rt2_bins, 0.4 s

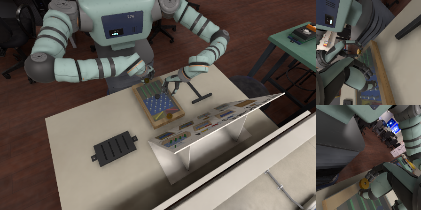R 339 43 50, 0 0 -100, -55 84 0, 30, tips 12 18 104, 17 61 105, 3 61 105. L 453 120 49, 29 -21 -93, 77 63 10, 14, tips 12 -26 105, 18 -52 105, 4 -52 105. Base. Camera 868 -126 653, -51 23 -83, 35 93 4

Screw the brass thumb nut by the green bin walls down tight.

0 128 129 129 128 128 210 159 128 128 128 128 128 128 128 128 128 128 128 128 128 128 128 203 128 128 128 128 128 128 128 128 128 128 128 128
